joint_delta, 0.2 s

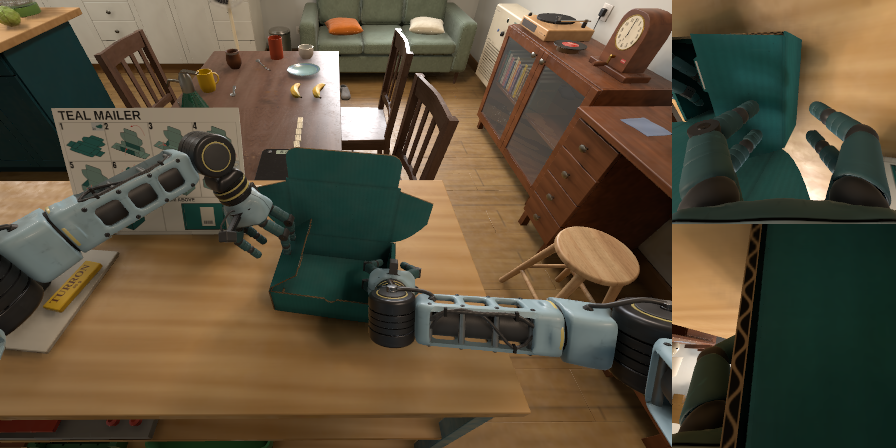R joints 55 35 -92 113 4 -88 5, 502 -115 43, 76 -17 -63, 18 98 -5, 36, tips 19 -26 131, 19 26 131, -19 26 130, -19 -26 131. L joints 70 38 -72 83 91 -82 -57, 526 128 110, -5 -34 -94, 13 93 -34, 52, tips 18 34 131, 19 -34 131, -19 -33 131, -19 34 131. Torso joints 733. Base. Head 0 47. Camera 131 2 593, 68 0 -73, 0 -100 0

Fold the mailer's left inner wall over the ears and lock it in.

R494499488491471504513499t500500500i500501500m500500500r500500500 L502478488500479504523510t500504500i500493500m500493500r500504500 B500500500
